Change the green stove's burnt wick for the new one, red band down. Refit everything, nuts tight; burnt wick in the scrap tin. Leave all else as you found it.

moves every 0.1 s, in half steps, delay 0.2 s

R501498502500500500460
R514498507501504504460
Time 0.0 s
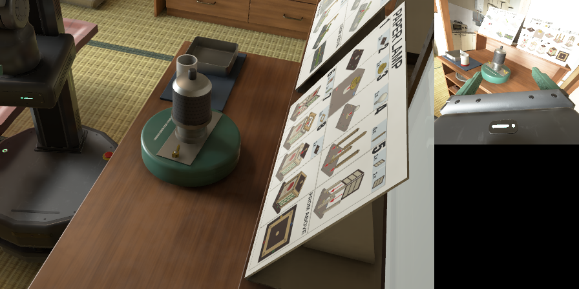C543 R400643447598509518520466408110e354576508

R537494515502508508460
R563488526506514513500
R586486533507518519500
R599486537508520523460
R604488538511522524472
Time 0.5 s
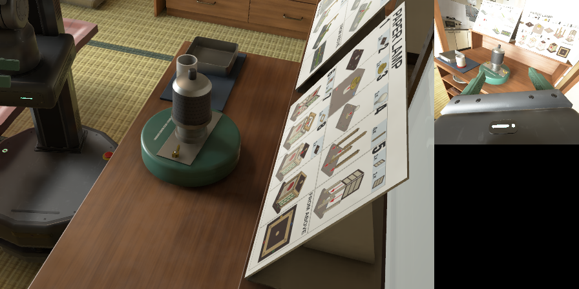C543 R412641452598518509514472405074e360570519

R604492538511524526500
R604494540512522528500
R602496541514520527500
R602500541514520527500
R602502541514520527500
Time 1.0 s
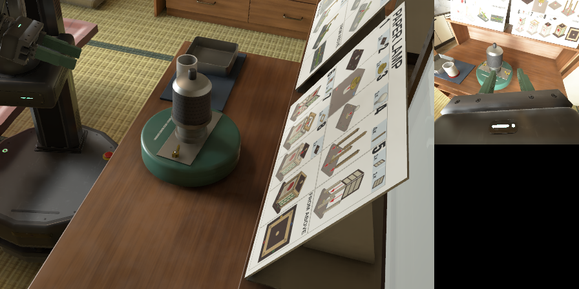C543 R441640462591541494500485401046e368562541

R603502543516520527500
R598502542516518527500
R593502539514518527500
R577500531512514522500
R554500523510510514500
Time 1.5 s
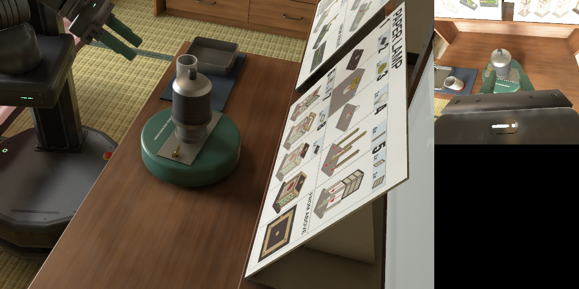C543 R468641472575564487485497401046e375561549

R526500514506506507500
R508498506
R499498502500500500500
hold
hold
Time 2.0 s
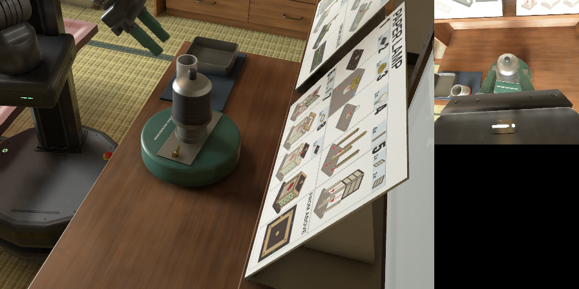C543 R476641476570570486481500402046e379562549

hold
hold
R496498501
hold
R496498501
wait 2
R517508495
R539520492
R555532487
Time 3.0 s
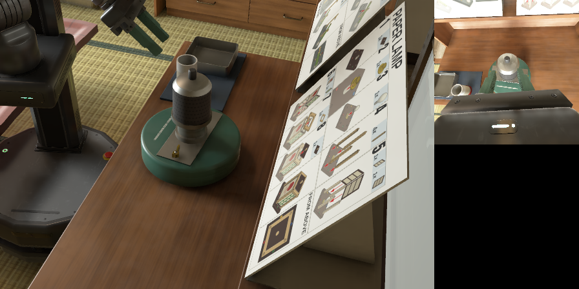C543 R477641475570570486481500402046e380562548

R557536487
R549540491
R536540494499500498500
R524532496
R516522498
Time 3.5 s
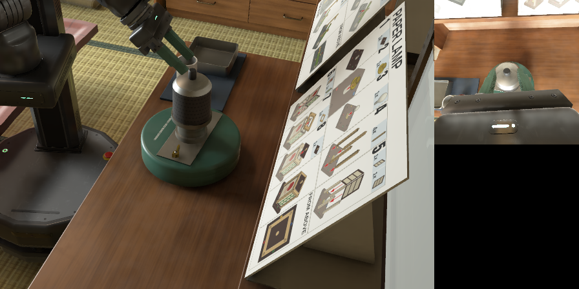C543 R491652472570570487481500402046e393567541

R508510500
hold
hold
R496498501500500500462
hold
hold
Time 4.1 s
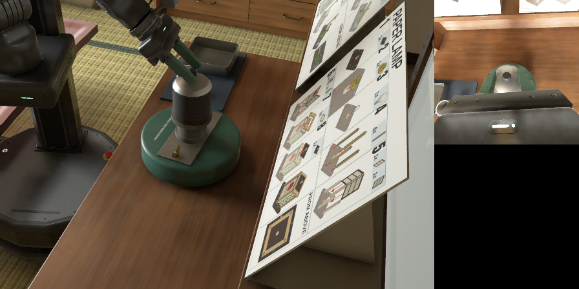C543 R494655472570570486481500402046e395568539

hold
hold
hold
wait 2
R498474501
R498450499
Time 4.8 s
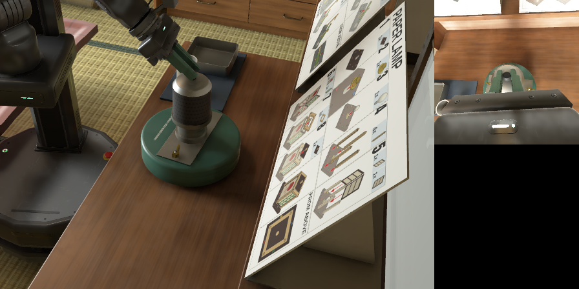C543 R494655472570570486481500402017e395568539

R492444494500502500500
R485454481499506498500
R467472453499508498500
R449486427500510500500
R438498407500512500500
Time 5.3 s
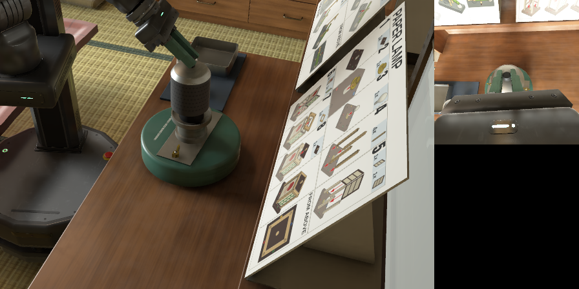C543 R491645469570570485478500402017e391567540

R432504400498512501500
R429506397498512499500
R430512401500514500500
R436532408500514500500
R443556420500516500500
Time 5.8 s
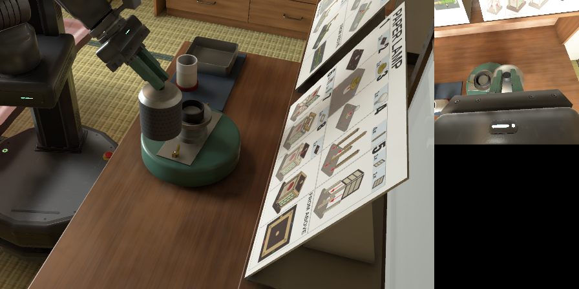C543 R474646443568570477468500405017e389569529

R461584446498516501500
R476604473498514501500
R489610490500514500500
R493604498500512500500
R497580503500508500500
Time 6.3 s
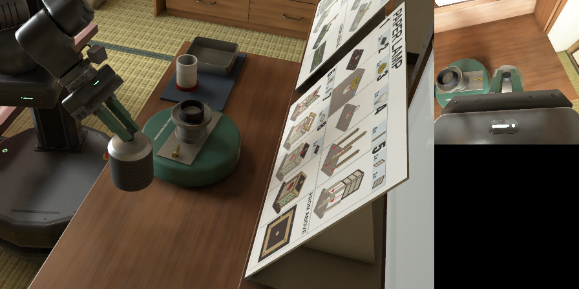C543 R463667427564570468455500411017e393576517

R497552503500506500500
R499530502
R499522502
R499510502
R497500503
